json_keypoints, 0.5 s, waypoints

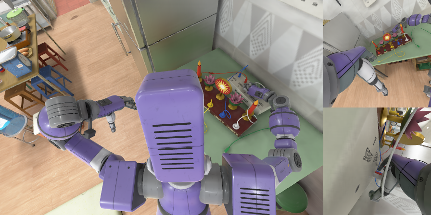R 667 -413 75, 91 -17 -38, 18 98 -1, 50, tips 14 1 120, 15 88 121, 7 43 74, -10 40 66. L 267 217 429, 0 0 -100, -82 57 0, 96, tips 15 12 123, 21 -106 124, 4 -106 125, -13 -107 122. Base. Camera 28 -32 924, 49 19 -85, 8 -98 -17
{"right": {"points": [557.7, -393.2, 120.7, 660.7, -447.4, 75.2, 673.0, -378.9, 74.6], "thumb": [14.1, 1.0, 120.0], "index": [14.8, 87.8, 120.9], "middle": [6.6, 43.3, 74.2], "ring": [-9.9, 40.3, 66.2]}, "left": {"points": [266.8, 217.9, 549.3, 219.5, 250.5, 429.0, 314.7, 184.3, 429.5], "thumb": [15.1, 12.1, 123.1], "index": [21.1, -105.7, 124.2], "middle": [4.0, -106.2, 125.3], "ring": [-12.5, -106.9, 121.5]}, "base": [0.0, 0.0, 0.000]}

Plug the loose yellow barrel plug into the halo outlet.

{"right": {"points": [555.0, -389.9, 140.3, 654.7, -442.7, 88.4, 667.3, -379.6, 88.3], "thumb": [14.4, 5.7, 120.0], "index": [15.2, 87.3, 121.3], "middle": [6.6, 43.4, 73.7], "ring": [-9.9, 40.1, 66.4]}, "left": {"points": [267.0, 217.8, 549.2, 219.7, 250.5, 428.9, 315.0, 184.2, 429.4]}}
